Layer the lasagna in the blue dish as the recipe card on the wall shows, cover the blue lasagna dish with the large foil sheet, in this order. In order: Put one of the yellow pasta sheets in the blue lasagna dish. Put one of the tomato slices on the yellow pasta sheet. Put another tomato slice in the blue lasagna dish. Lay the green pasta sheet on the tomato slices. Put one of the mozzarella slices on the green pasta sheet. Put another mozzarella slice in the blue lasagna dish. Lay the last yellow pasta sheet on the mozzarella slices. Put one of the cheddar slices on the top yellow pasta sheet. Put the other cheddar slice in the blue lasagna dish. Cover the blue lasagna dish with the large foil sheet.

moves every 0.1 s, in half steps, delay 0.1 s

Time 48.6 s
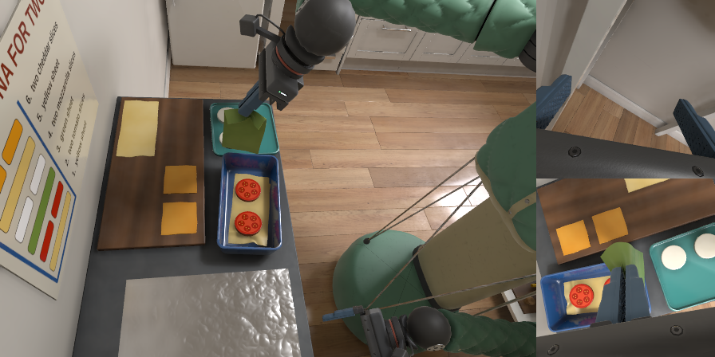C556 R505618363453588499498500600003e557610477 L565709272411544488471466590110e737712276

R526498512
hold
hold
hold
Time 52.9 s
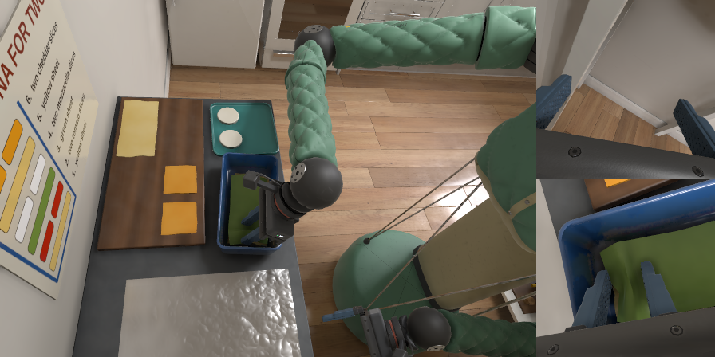C556 R510666320453588495499505600033e552638446 L565710272411544488471466590110e736713276

R502498502
hold
hold
hold
R502480500
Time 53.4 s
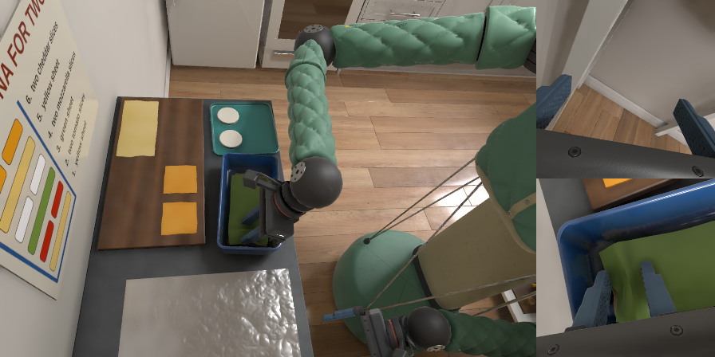C556 R510666321453588495499506600033e552638446 L565710272411544488471466590110e736713276

R502460500
R500436502e486466498
R501420508500498500536
R498424528500490500500
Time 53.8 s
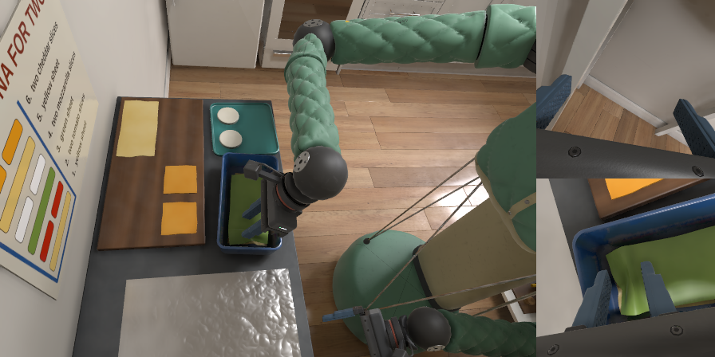C556 R509657321453588494499506600033e551634446 L565710272411544488471466590110e736713276

R494448550502480500500
R489476571502472500500
R489498583502468498500
R488508589502466498500
